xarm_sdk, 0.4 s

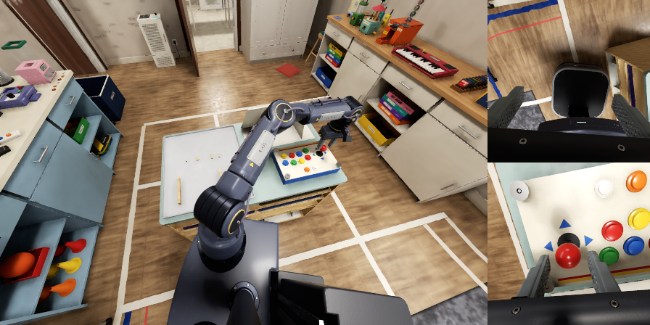R -359 -634 124, 0 0 -100, 96 27 0, 47. L 424 131 377, 0 0 -100, 0 -100 0, 110. Base. Head -83 57. Camera -22 -72 756, 7 -55 -83, -99 -12 0
right.set_servo_cartesian([-358.7, -634.3, 123.8, 179.9, -0.1, 105.9])
right.set_gripper_position(361)
left.set_servo_cartesian([424.0, 130.8, 376.8, -179.9, 0.0, 0.0])
left.set_gripper_position(850)
base.move(0.0, 0.0, 0.0)
head.move(-83.1, 56.5)

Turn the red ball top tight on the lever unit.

right.set_servo_cartesian([-339.0, -613.2, 206.3, 179.9, -0.1, 105.8])
left.set_servo_cartesian([424.1, 130.9, 376.8, -180.0, 0.1, 0.0])
head.move(-83.0, 56.5)
